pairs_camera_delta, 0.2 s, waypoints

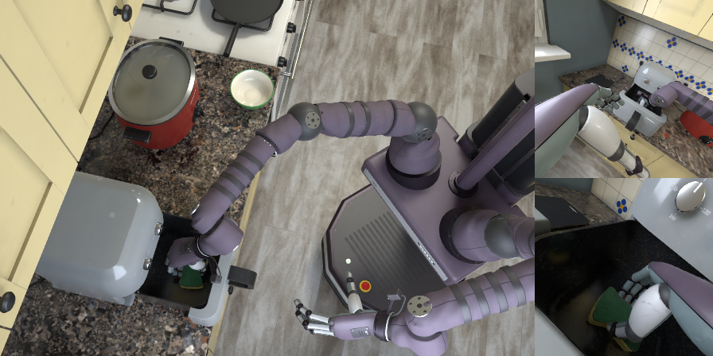R -217 258 1487, -2 48 88, -100 0 -2, 36, tips 16 9 140, 22 60 141, 4 58 141, -13 58 137, -27 54 121. L 130 255 1235, -42 -45 79, 86 -48 18, 114, tips 15 24 137, 21 -109 141, 4 -109 141, -13 -110 136, -28 -111 118. Camera 1536, 3 -38 -93

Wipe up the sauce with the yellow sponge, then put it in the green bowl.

R: position x=-1 y=-25 z=+13 rotation rx=+0.5 ry=-0.2 rz=+0.1 grip=-15 thumb thumb_x=-2 thumb_y=+9 thumb_z=-1 index index_x=+0 index_y=-4 index_z=-1 middle middle_x=+0 middle_y=-3 middle_z=-1 ring ring_x=+0 ring_y=-2 ring_z=-1 little little_x=+0 little_y=+1 little_z=+0 | L: position x=+0 y=+0 z=+0 rotation rx=-0.1 ry=+0.0 rz=+0.0
